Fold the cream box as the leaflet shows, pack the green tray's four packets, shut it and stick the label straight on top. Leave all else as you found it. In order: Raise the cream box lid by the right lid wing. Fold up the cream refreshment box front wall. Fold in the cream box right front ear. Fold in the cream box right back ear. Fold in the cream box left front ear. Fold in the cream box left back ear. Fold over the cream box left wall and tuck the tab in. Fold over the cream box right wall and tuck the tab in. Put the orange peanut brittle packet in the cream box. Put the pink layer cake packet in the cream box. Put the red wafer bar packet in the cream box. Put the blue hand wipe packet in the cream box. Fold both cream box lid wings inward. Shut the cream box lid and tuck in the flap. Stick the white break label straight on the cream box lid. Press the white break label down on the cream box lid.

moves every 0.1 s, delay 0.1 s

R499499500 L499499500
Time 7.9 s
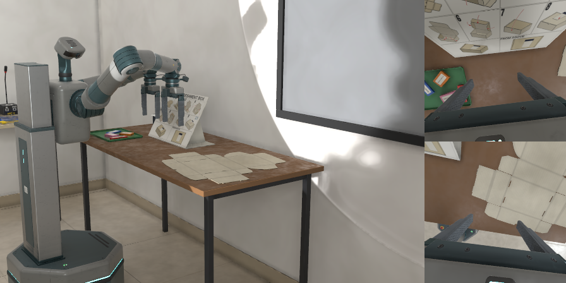C512 R451615891500600500560500420128e411535816 L412625998500600500560500420128e357578999

R498497500 L499497500
R498492500e502493501 L499492500e501494499
R498484500e502485501 L499484500e501486500
R499475500e502476502 L498475500e500477500
R499468500e501471502 L498468500e500471499
R499465500e500469502 L498465500e500469499
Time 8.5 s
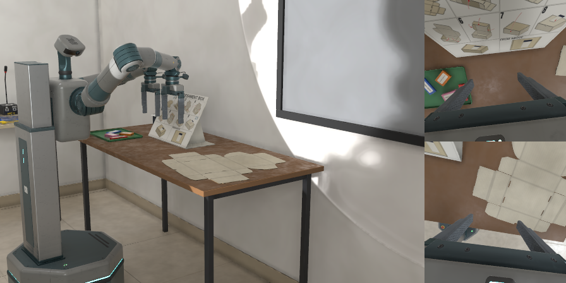C512 R451611891500600500560500420128e411532816 L412621998500600500560500420128e357574999

R499466500e501470502 L499467500e501470499
R499467500e501470502 L499469500e501471499
R499470500e502471502 L499471500e501472499
R498471500e502472502 L499471500e501473500
R498471500e502472501 L498471500e501473500
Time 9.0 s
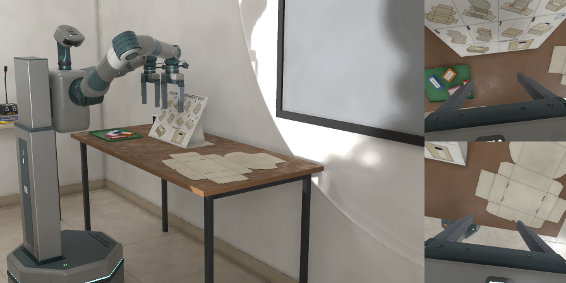C512 R451598891500600500560500420128e410519817 L412608998500600500560500420128e357561999

R498470500e502471501 L498470500e501472500
R499469500e502470502 L498469500e500471500
R499470501e502471502 L498471501e500472500
R498474501e503474502 L499475501e500475500
R498482501e504479501 L499482500e501481500
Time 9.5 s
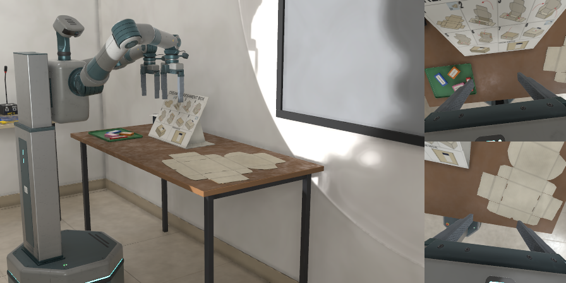C512 R451587891500600500560500420128e410508817 L412596998500600500560500420128e357550999

R498490500 L499490500
hold
hold
hold
hold
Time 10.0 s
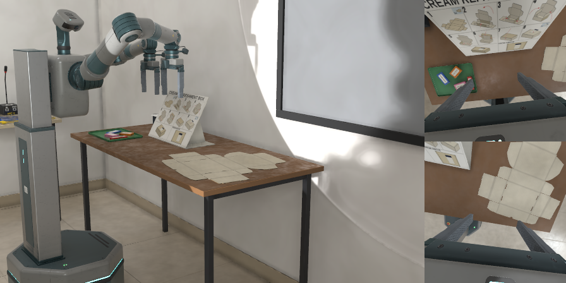C512 R451583891500600500560500420128e411503816 L412592998500600500560500420128e357545999

B500497499
B499491498
B499484497
B498476495
B497468493
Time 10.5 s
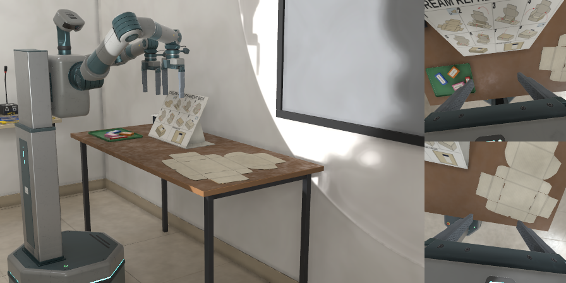C512 R453582886500600500560500420128e412503813 L415592994500600500560500420128e359545999

B496462492
B496456491
B496450490
B495445488
B494441487
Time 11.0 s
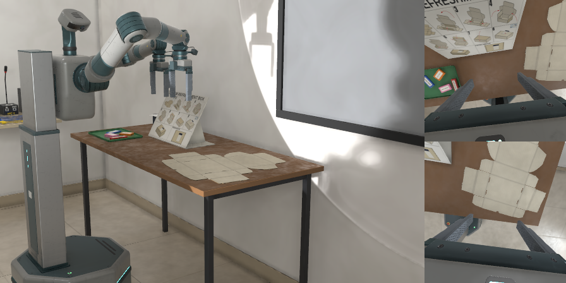C512 R463582861500600500557500418128e420503791 L429592970500600500557500418128e375545999

B494438487
B494435486
B494433485
B494431485
B494431486
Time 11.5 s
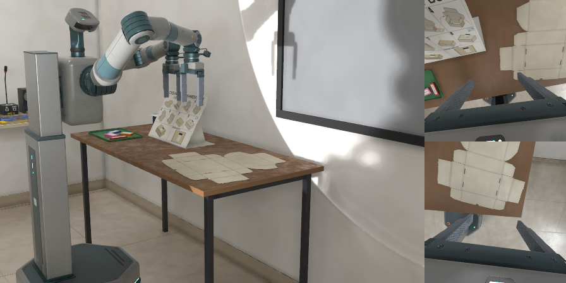C512 R478582823500600500552500415128e430503756 L449592933500600500552500415128e398545999

B494432486
B494434486
B494436486
B494439487
B494443488
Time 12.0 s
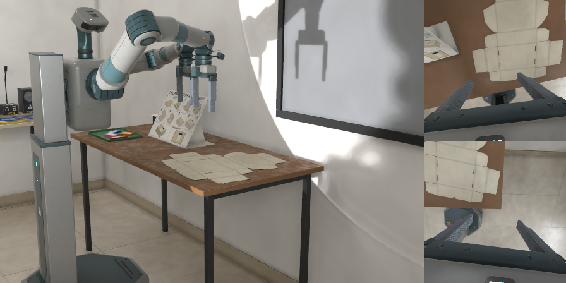C512 R491582783500600500548500412128e440502719 L468592895500600500548500412128e420545967

B495447489
B496452490
B497459491
B497466492
B497472494
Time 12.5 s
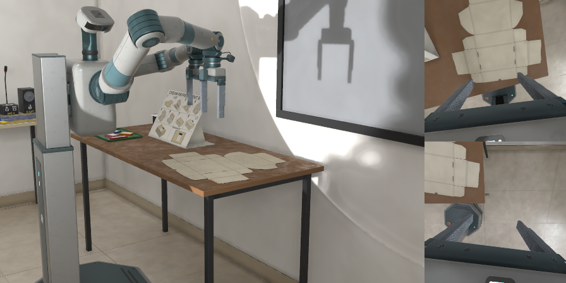C512 R499583754499600500545501410128e446502691 L480592867500600500545500410128e436545939

B498479496
B499487497
B500494498
hold
hold
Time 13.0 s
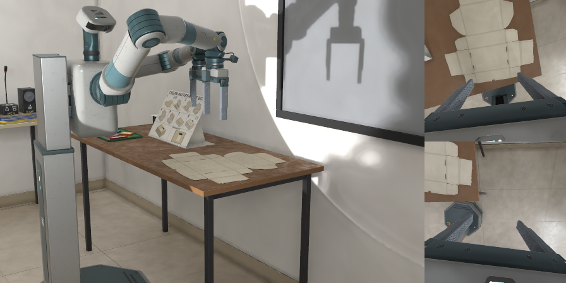C512 R501582745500600500543500410128e447502680 L484592858500600500543500410128e441545929

hold
hold
hold
hold
hold
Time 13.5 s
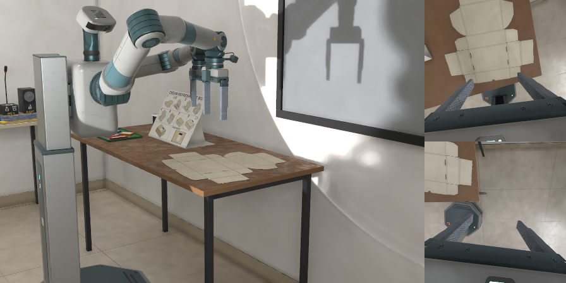C512 R501582745500600500543500410128e447503680 L484592858500600500543500410128e441545928

hold
L498499500
L497500498499499500500
L496501495497497502500
L493502491493495503500e499503502
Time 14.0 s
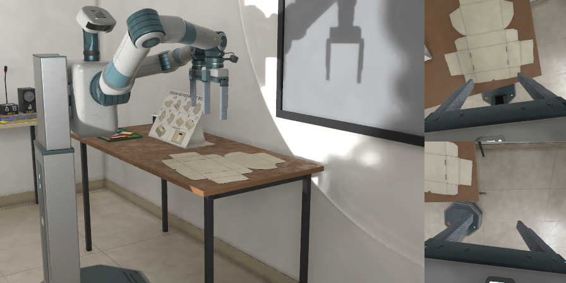C512 R501582745500600500543500410128e447502680 L484592858500600500544500410128e441545928

L491503486490492505500e497503505
L488504481487489507500e496505507
L485503475484485510500e496506507
L483501470481481513500e494508510
L483497465478478515500e493508511
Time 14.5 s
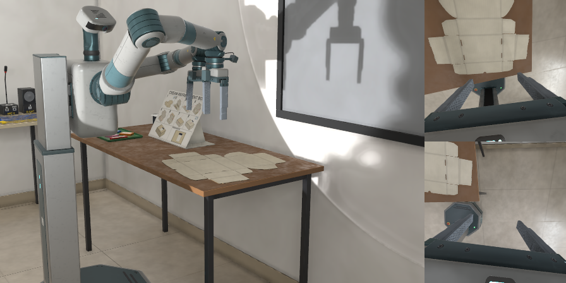C512 R501582745500600500543500410128e447502680 L480594850492598483557491418128e440546930

L483492461475474519500e491511514
L485485459473471522500e490513515
L488477458471467527500e489514516
L494469459470464531500e487515518
L502460462470461536500e487516517
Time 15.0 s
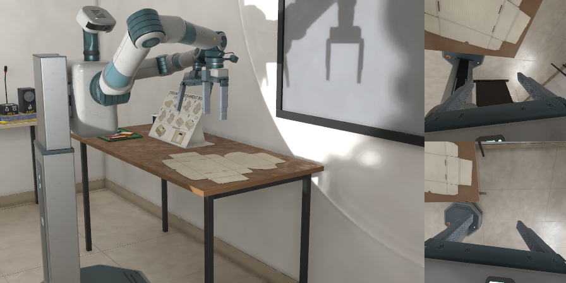C512 R501582745500600500543500410128e447502680 L474589834479581446586489450128e437550936

L512453467469458540500e485517519
Re502501501 L524448475468457545500e484518519
Re502502501 L537445486467456549500e482518520
Re502504501 L551446499466455553500e481519520
L564449514465455557500e481520520
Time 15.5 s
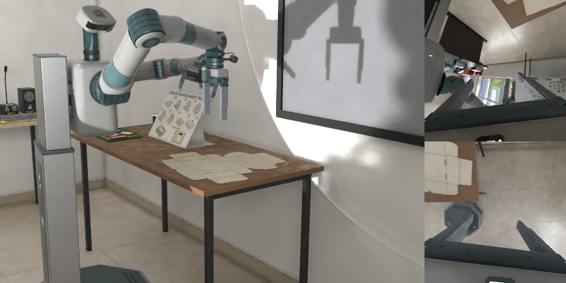C512 R501582745500600500543500410128e447502680 L482571823488538408594535502128e431555943

L575457530464455560500e479520520
L582468547463456562500e479519519
L586484562462457563500e479519518
L586500576461458563500e479518517
L582518587460459562500e479518516
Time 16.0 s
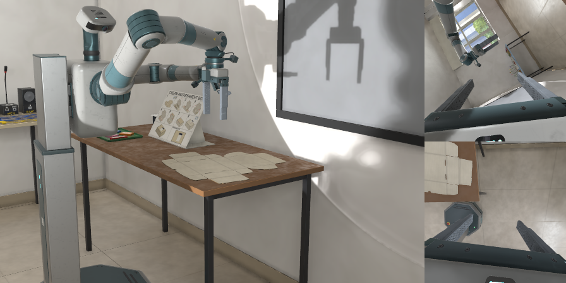C512 R501582745500600500543500410128e447503680 L513556837534498406528596508128e422561951

L574535595459460560500e479517515
L563551600460460558500e478515515
L550565602460461556500
L535575599462463553500
L520580594463464550500
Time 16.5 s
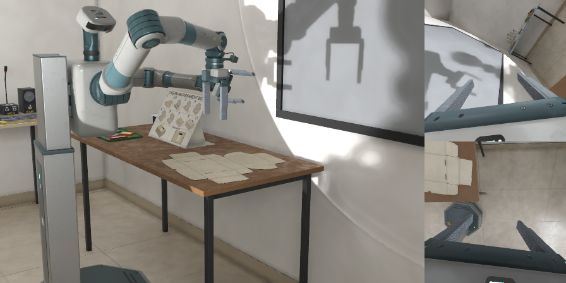C512 R501582745500600500543500410128e447503680 L540573875580502439460577451128e413567957

L506583587466465546500
L494583578468467542500e483509509
L485579569471469538500e485505508
L479573559475471535500e486504507
L475565550478474531500e488504506
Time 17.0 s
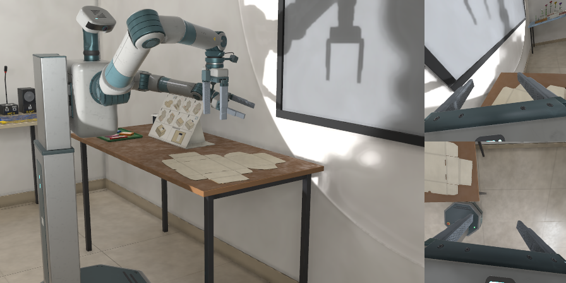C512 R501582745500600500543500410128e447503680 L542606907589535471464517408128e405571962

L473557540482478526500e490502505
L473547532485481522500e492502504
L476537525488485517500e493503503
L481527517491489513500e495502502
L487518511494493509500
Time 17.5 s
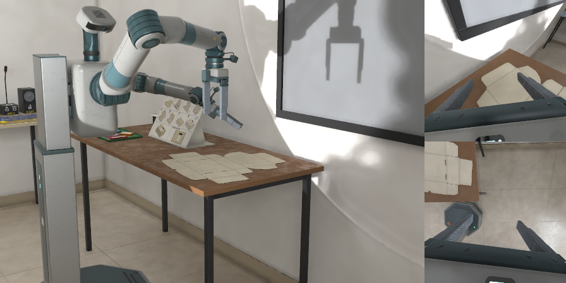C512 R501582745500600500543500410128e447503680 L532626922580558484491486401128e400573964

L493509506497496505500
hold
L498500501
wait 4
L498498500
hold
hold
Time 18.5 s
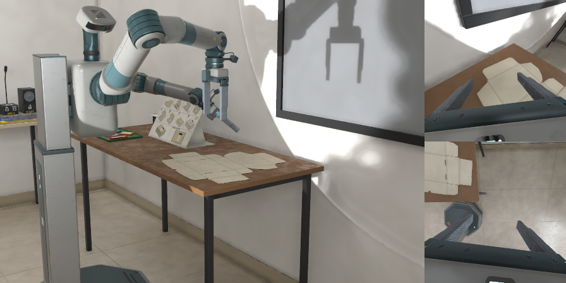C512 R501582745500600500543500410128e447503680 L530630924577562486496482402128e400573965

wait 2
R499499499
R500500498501501500500
R503502497502502499500
R505504495503503499500
R508507493504504498500
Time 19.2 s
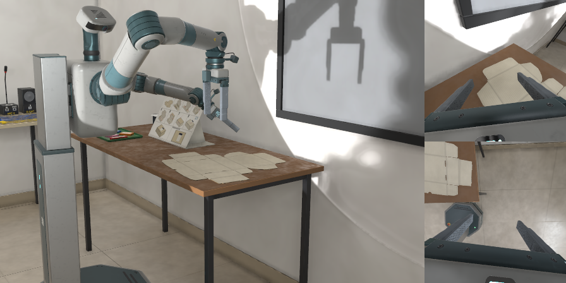C512 R501583745500600501542501409128e447504679 L530630924577562486496482402128e399573965

R511509491505505498500
R514512489506506498500e501529483
R516515489508507498500e502536481
R518519490508507498500e503542480
R520523491509507497500e505546482
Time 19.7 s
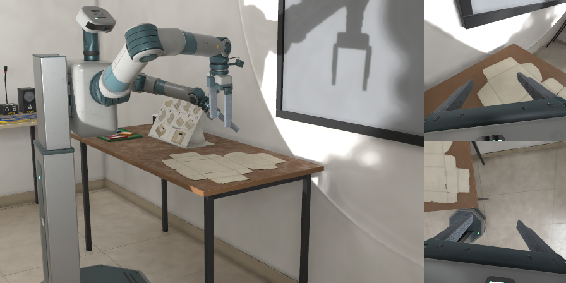C512 R507588741503599510535508407128e447513673 L529630924577562486496482402128e399573965

R521527494509507498500e507551483
R523531498510507498500e510556485
R525534503510507498500e514559489
R526537509510506499500e519562494
R527540516510505499500e523565499
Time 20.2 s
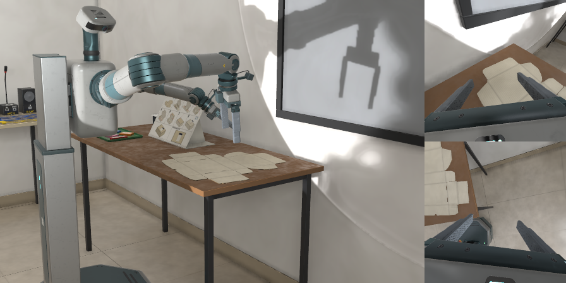C512 R517600739507597523526521406128e449534666 L530630924577562486496482402128e399573965

R528542524509504499500e528567505
R528542532509503499500e532567511
R528541540508501499500e536565518
R528539548507500499500e539561525
R528535556506499498500e542556532
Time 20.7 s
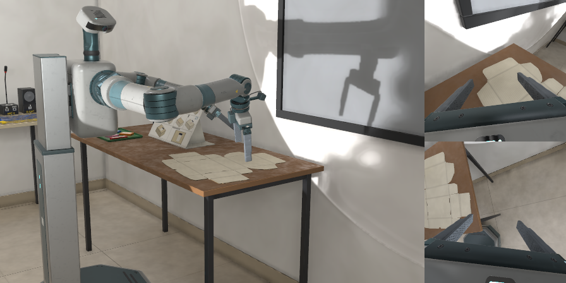C512 R528617750508593535522533408128e459559668 L530630924577562486496482402128e399573965

R527532563505497498500e545548538
R525527568504496497500e546543544
R523522572503495496500e546535548
R521517574502494495500e545528551
R519513574501493495500e544520553
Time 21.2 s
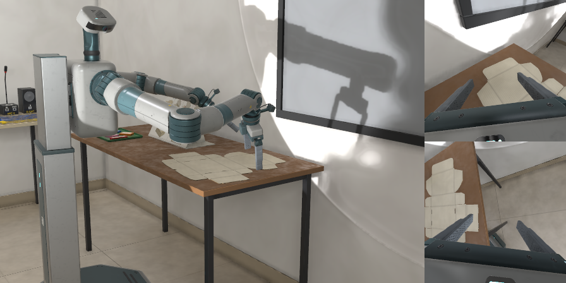C512 R539629776508591541527538412128e476578683 L530630924577562486497482402128e399573965

R516508574500493494500e542514554
R514503571499493493500e539508554
R512500568498493493500e535504552
R510497563498493493500e532500551 L498498500
R508495558498493493500e528497548
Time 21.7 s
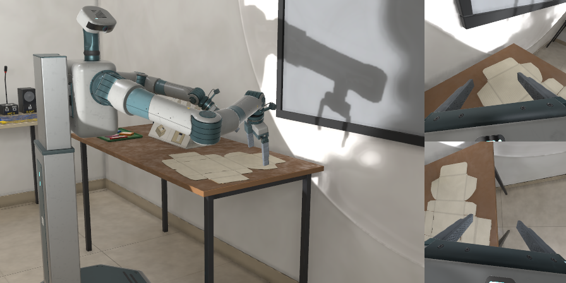C512 R546632805511590541539535415128e493584703 L530630924577562486496482402128e399573965

R506493552498494493500e524495544
R505492546498495493500e520493539
R503493539498496493500e517493535
R502493532498497494500e513494528
R501494524498497495500e510495523
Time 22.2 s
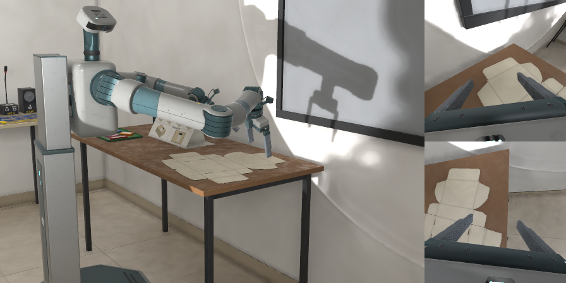C512 R549630824516591540548528417128e502582720 L529630924577562486496482402128e399573965

R501495517e507497517
Re504498510
hold
R499498501
hold
hold
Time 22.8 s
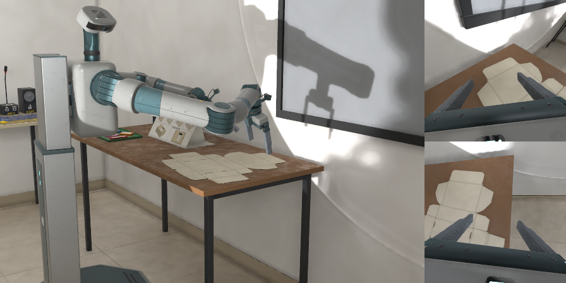C512 R549629830518590539551525418128e505580726 L529630924577562486496482402128e399573965

R499499500
hold
hold
R498499500
hold
R498498499
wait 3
R503503511496500502488 L500502491498496506474
R507506522493500505475 L502506484496492513460
R511509531490501507500 L504508477494489518460
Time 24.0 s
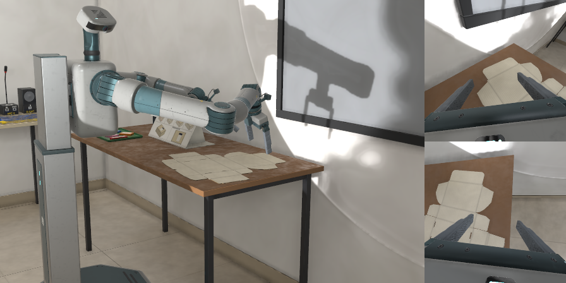C512 R549629830518591538551525417116e505580727 L529630924577563486497481402116e400573965

R513510534488501507488 L504510475493488521464
R513510534488501507500 L503509474493488521500
R512509534488501507487 L502508474493488521474e543488472
R511509534488501507500 L502508474493488521500e542489470
R512509535488502507488 L502508474493488521475e543491467
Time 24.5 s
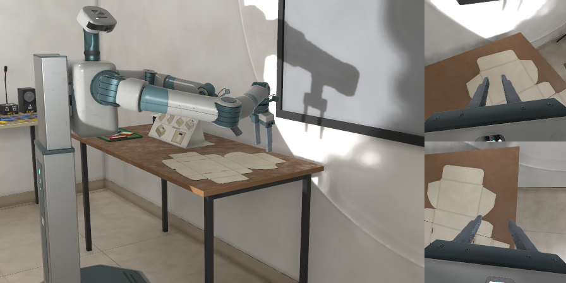C512 R555634843508597524548517414078e511578752 L531634914559580490519474405025e414569957

R512510534488501507500 L502509474493488521500e542493465
R512510533489501507500 L503510475493488520500
R509515525492501505500 L508521483495491515500
R506522517495501502500 L514536493
R505528509 L518548501
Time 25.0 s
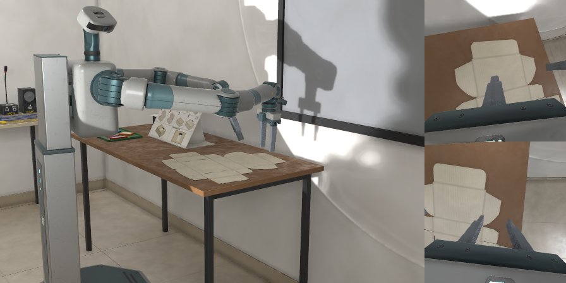C512 R560638857497600508545509411066e509574783 L533639905537592490541474413000e430566944

R505532506 L520553505
R505532506 L515545504
R504531506 L508534503
R502523504 L502523501e505514490
L499517501
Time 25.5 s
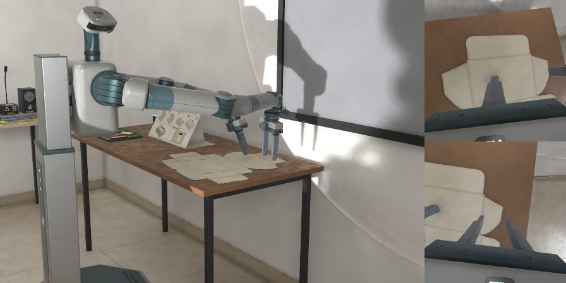C512 R562651861496600506545507411066e506578794 L540657906533594489543474414000e436578935

L499510500
hold
hold
hold
hold
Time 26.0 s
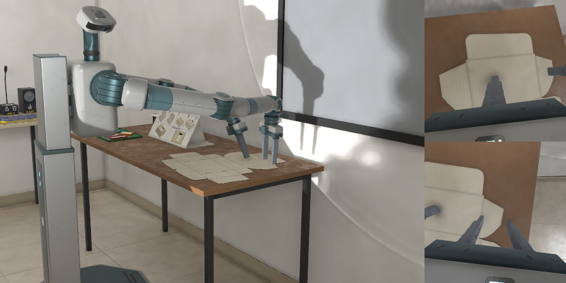C512 R563654861497600506545507411066e505580796 L540660906534593489543474414000e436579934

hold
R498505499 L499506500
R497510498 L499507500
R496515499
R496516501
R497515503
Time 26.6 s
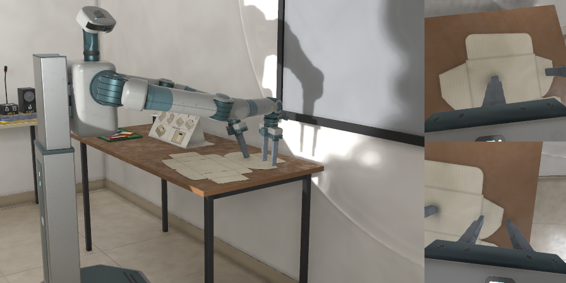C512 R562657861497600506545507411066e504581796 L540660906534593489543474414000e436579934

R497512504
R496508506
R494504509
R493500511
R493499511
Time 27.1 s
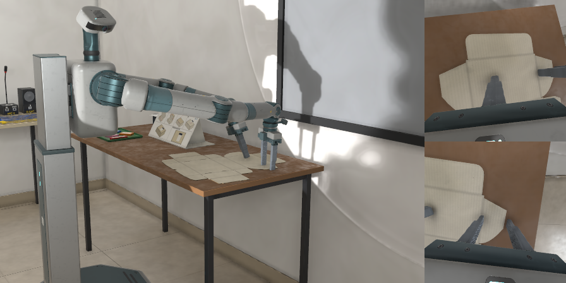C512 R561661863497600506545507411066e503584799 L540660906534593489543474414000e436579934

R495498508
R494497508
R494496507
R494494506
R495493505
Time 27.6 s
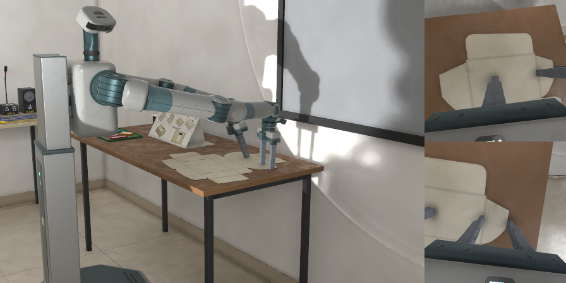C512 R560661864498600505544506411068e502583801 L540660906534594490544475414000e436579934

R496491505
R495488506
R494484508502500501500e501490503
R493478512506500502500
R490472517510500504500
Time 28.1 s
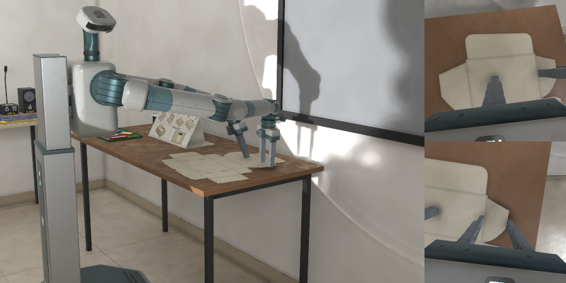C512 R560658865498600505545506411068e503582800 L540660907534594490544475414000e436579934

R486469526513500505500
R484469532514500505500
R488476523512500504500
R495487508508500503494
R505500489505500502500
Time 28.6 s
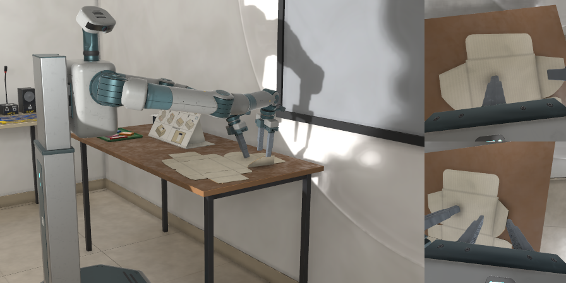C512 R557646872494598517544518412067e505578796 L540660907534593490544475414000e436579934

R511507477503500501493
R515511469
R516515466501500500490
R514527469
R511537475501500500494
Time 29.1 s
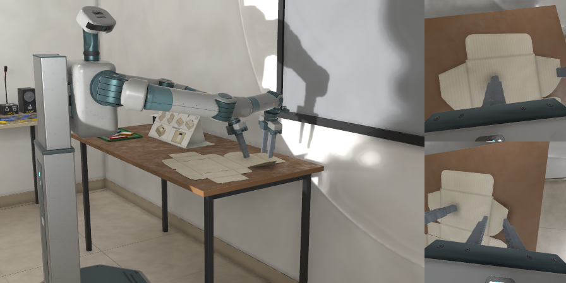C512 R561648864492598521543522413046e507580788 L540660907534593490544475414000e436579934

R505534487502500501500 L499507497
R500522500503500501500
R495507510506500502500
R493498515510500503500
R493488515515501505500e501504489
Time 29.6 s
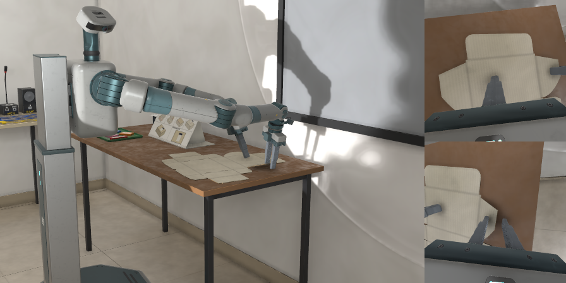C512 R563659860491597524543526413040e506586786 L540660907534593490544475414000e436579934

R493480513519501507490
R494479512521501507500
R494483512521501507495
R496491509516501505500
R498495505509501503475 L498504495
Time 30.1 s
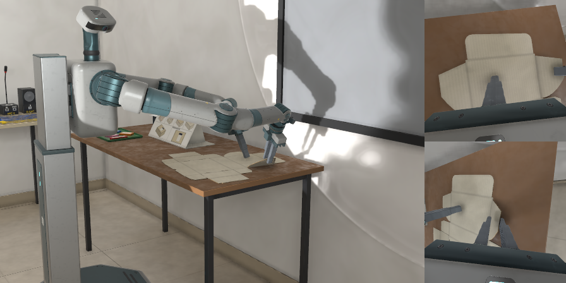C512 R561653865484587546539549422025e507589779 L540660907534593490544475414000e436579934

L491489491
L484473487
R499500500500500500500 L484471488
hold
R499500499 L494490497
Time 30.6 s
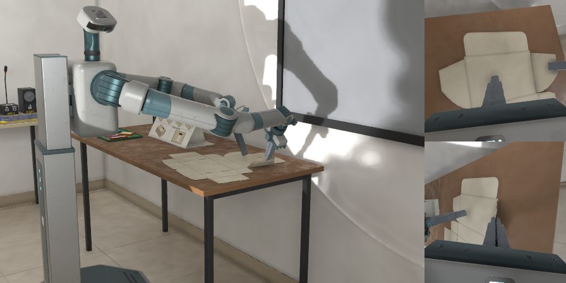C512 R560652867481582554537557426002e507591777 L537655904534593490543475414000e434576937

hold
hold
L499499500
L491499495502501497500
L476500486506502493500e488495515
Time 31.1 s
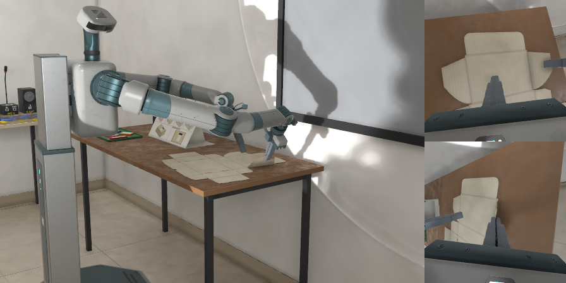C512 R560652867481582554537557426002e507591777 L536653903534593490543474414000e434574938

L461500476509504489500
L449500468511505487500
L443501464512505485500
L440501461512505484500
L439501461512506484500e484520510
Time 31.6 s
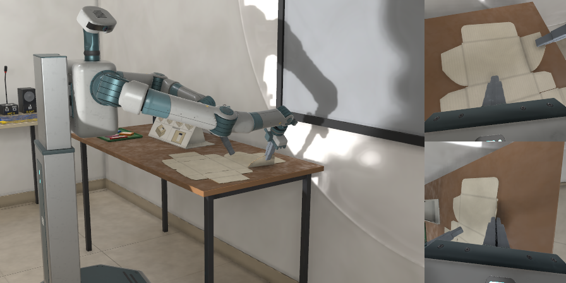C512 R561652867481582554537557426002e507591777 L519653893548587500535481408000e426573947

L440500461512506483500e490524503
L440500460513506483500e496528497
L440501461513505483500e501534490
L441502461513505483500e506540482
L442507462513505483500e508548474
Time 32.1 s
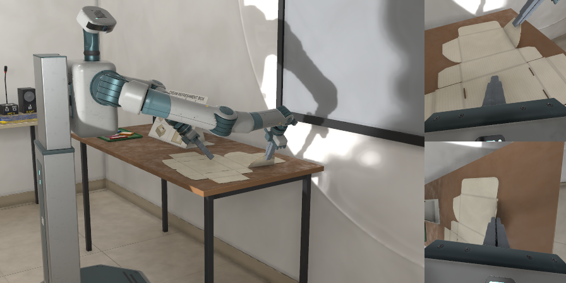C512 R561652867481582554537557426002e507591777 L495654878568573510524491403000e421583948

L446512465512505484500e508550470
L460517474509503489500
L476517485
L490513494
hold
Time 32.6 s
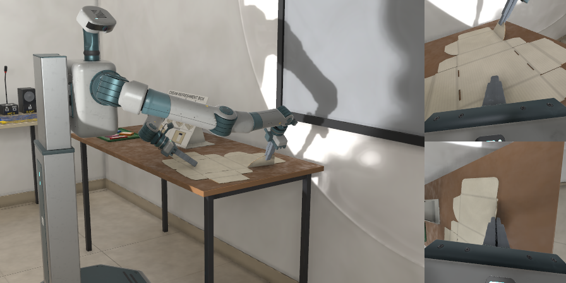C512 R561652867481582554537557426002e507591777 L479659867580559515519500402000e424600939

L497508500500500501500
hold
hold
R498499499500500499500
R497491497506500495500
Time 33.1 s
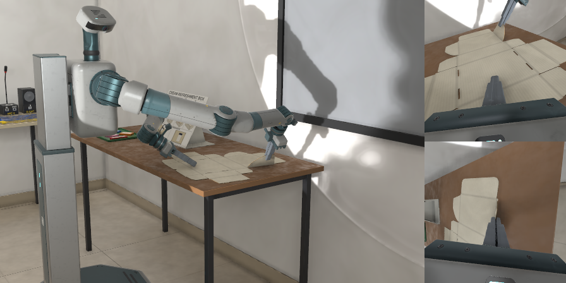C512 R561652867481582554537557426002e507591778 L478659866581557515519500402000e423602938

R495482495512500491500
R492474492518499487500
R490470491521498486500
R489469490522497486500
R487469490521496486500
